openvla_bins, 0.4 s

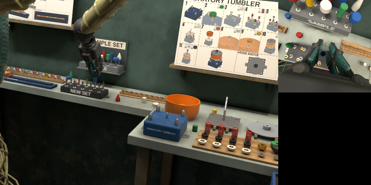R -192 -105 1641, 11 64 76, 94 17 -29, 22. Camera 520, 8 -95 -30

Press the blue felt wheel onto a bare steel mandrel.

88 104 153 153 132 121 93
